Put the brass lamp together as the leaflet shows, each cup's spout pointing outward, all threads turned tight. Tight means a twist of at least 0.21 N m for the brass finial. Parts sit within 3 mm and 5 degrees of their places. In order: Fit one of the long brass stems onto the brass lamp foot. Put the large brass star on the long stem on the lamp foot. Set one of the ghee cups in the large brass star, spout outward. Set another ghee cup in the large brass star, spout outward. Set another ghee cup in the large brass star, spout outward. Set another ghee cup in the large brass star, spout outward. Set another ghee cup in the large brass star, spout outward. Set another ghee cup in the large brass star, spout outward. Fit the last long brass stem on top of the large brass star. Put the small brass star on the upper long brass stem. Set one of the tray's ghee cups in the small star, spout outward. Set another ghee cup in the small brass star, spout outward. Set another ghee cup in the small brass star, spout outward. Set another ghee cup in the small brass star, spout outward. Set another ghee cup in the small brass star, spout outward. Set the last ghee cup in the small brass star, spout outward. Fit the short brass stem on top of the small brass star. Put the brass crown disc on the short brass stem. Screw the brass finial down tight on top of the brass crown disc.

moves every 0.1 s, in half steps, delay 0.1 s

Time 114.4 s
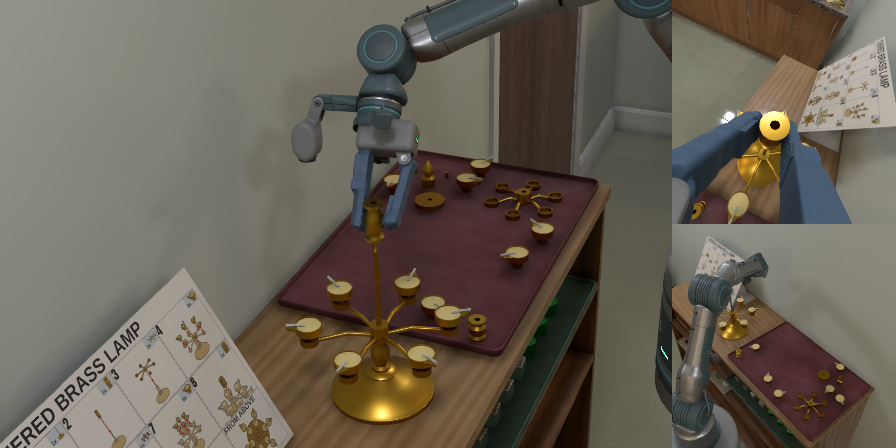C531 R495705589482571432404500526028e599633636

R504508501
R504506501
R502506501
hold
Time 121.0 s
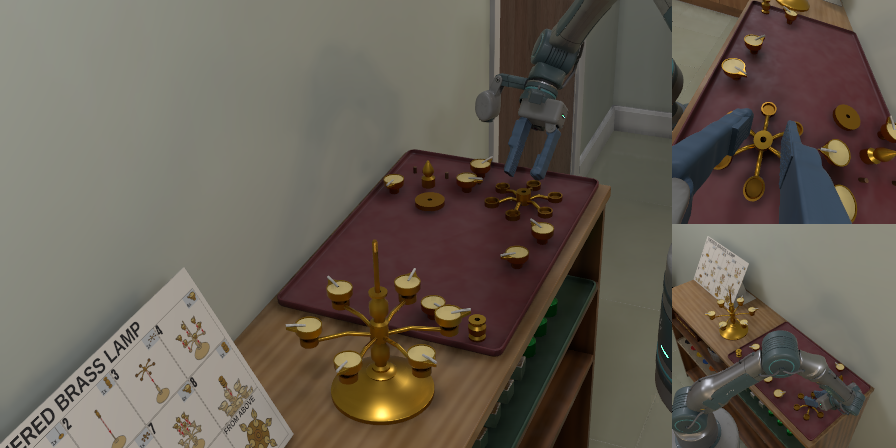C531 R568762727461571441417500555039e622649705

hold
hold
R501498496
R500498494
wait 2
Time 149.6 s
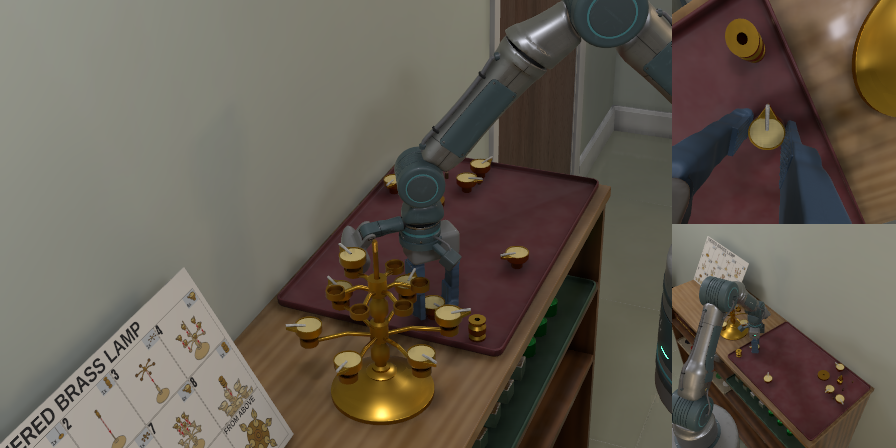C531 R518773634500600500406500466039e587642636

R501410496
R502398494
R502390490
R502390484
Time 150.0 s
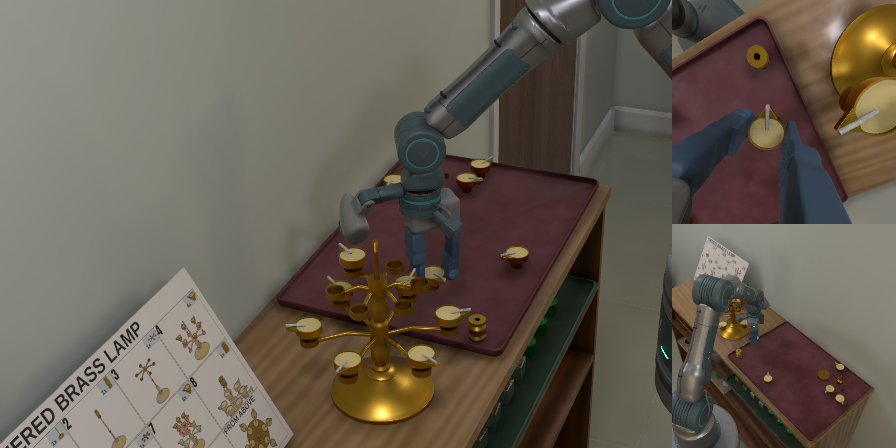C531 R518753633499600500406500466039e597635636

R503394475
R501396468
R500402453
R501410441498498499500
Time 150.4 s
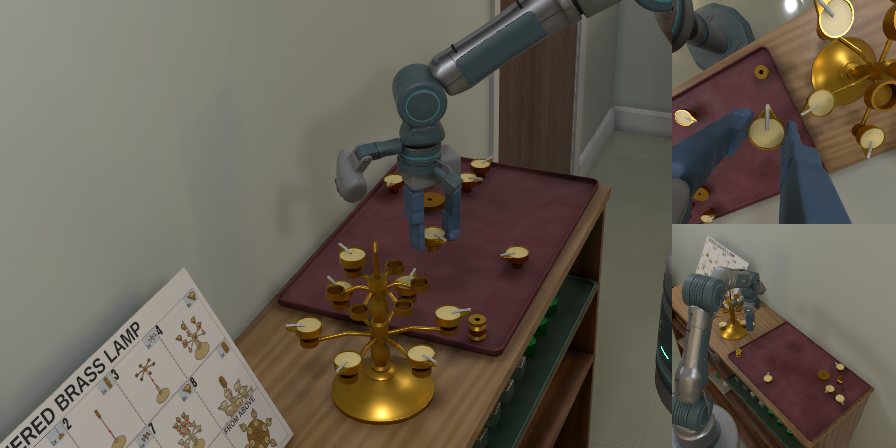C531 R518732626500600500406500466039e605630633

R501430423
R499448410
R499464399
R494472395
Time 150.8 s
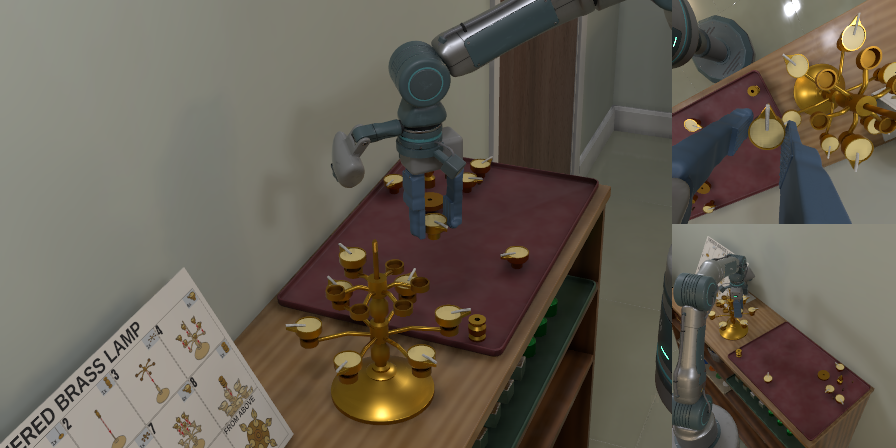C531 R517721608500600500406500465039e606629627

R487478397
R475480401498498499500
R457488416498496499500
R443498436499494502500
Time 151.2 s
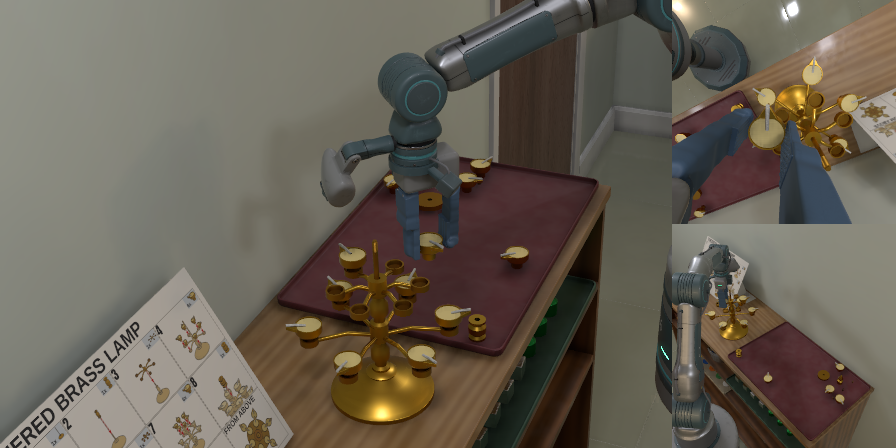C531 R510717586501600501407501463039e599635618

R454516464
R476526485
R494520498497500501500
hold
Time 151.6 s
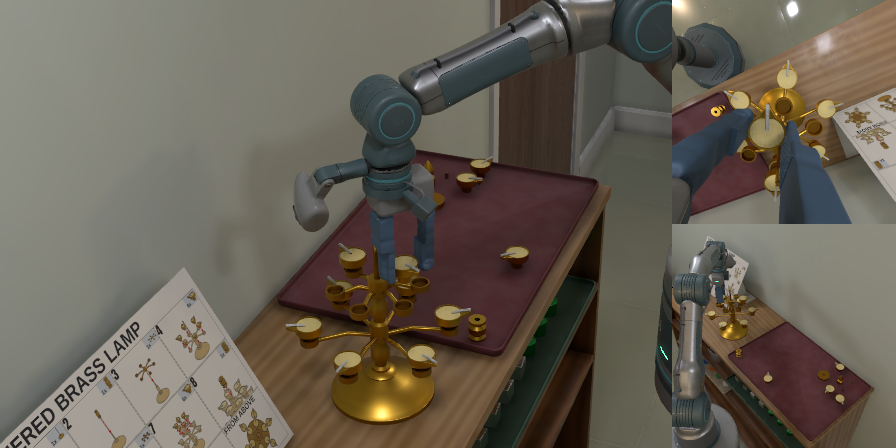C531 R504722583500600500407500462039e593641615

hold
hold
hold
R503498503
hold
hold
R503496503
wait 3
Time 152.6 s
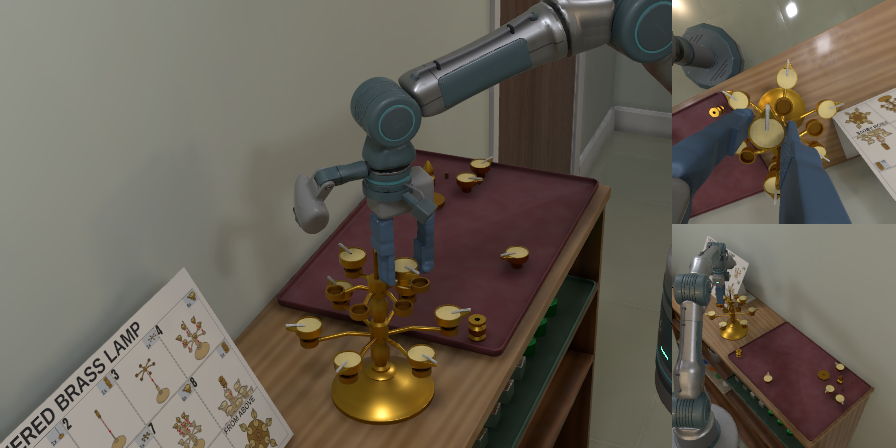C531 R504722583500600500407500462039e593641615

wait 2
R500504487
R500512472502500501500
R497518467
R498516476
R502514490
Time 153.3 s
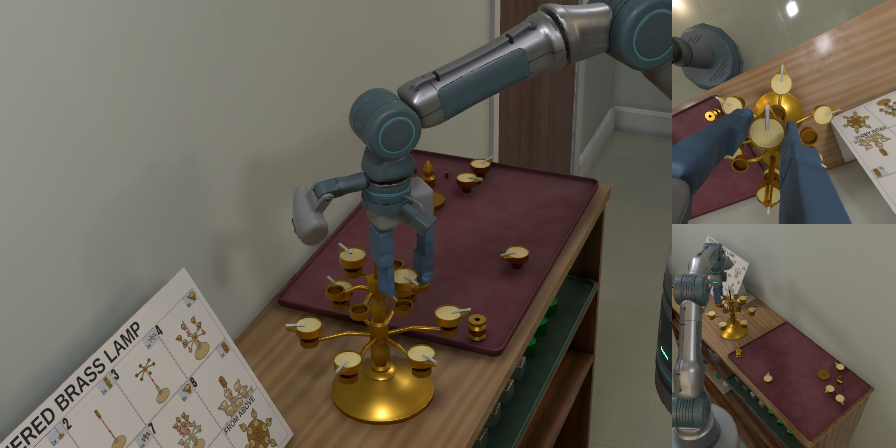C531 R504725578500600501407500462039e591644612

R503512499
R503512503
R501512503
R501506503
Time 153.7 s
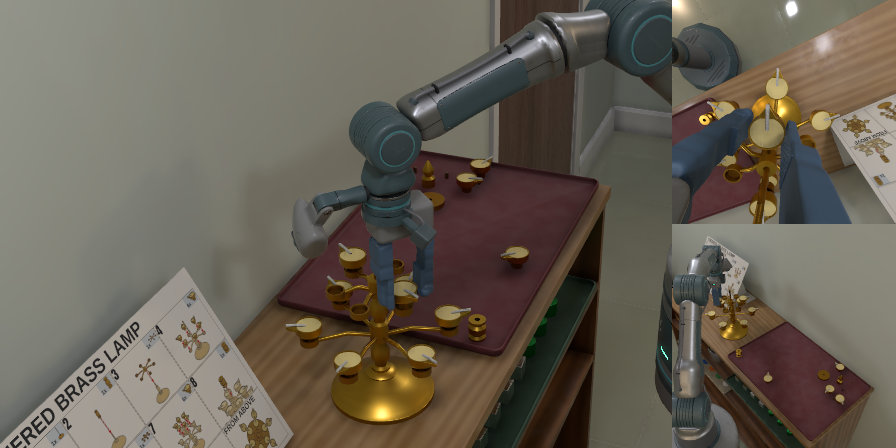C531 R504728577500600501407500462039e590644611

hold
hold
R504500501500500500512
hold
hold
